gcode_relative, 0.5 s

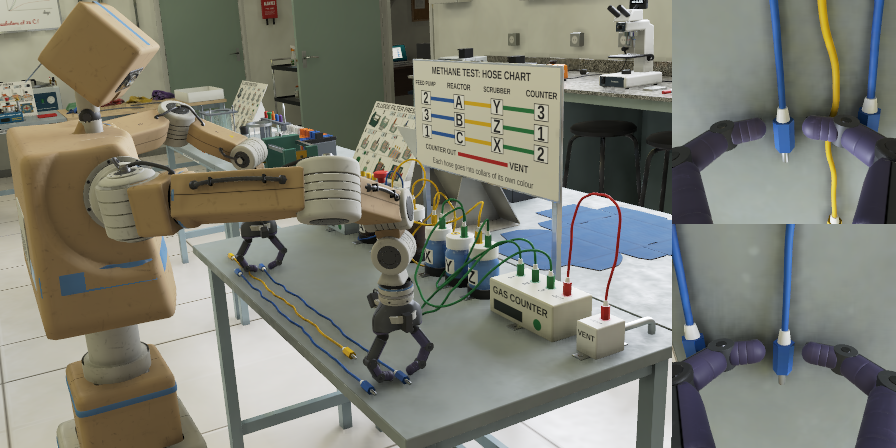R 430 -347 3, 0 0 -100, 100 0 0, 26, tips 0 -22 130, 0 21 131. L 433 340 1, 0 0 -100, -99 11 0, 26, tips 0 22 130, 0 -21 131. Base. Camera -147 -1363 629, 41 87 -28, 89 -44 -7

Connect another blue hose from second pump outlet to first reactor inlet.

T1 G91 G1 X0.4 Y0.5 Z0.5 A0.0 B0.0 C0.0 S12.4
T1 M100 (thumb) 0.0 4.9 0.1
T1 M100 (index) 0.0 -9.5 -0.4
T2 G91 G1 X0.0 Y0.0 Z0.0 A0.0 B0.0 C0.0 S11.4
T2 M100 (thumb) 0.0 -6.5 -0.4
T2 M100 (index) 0.0 9.5 0.2
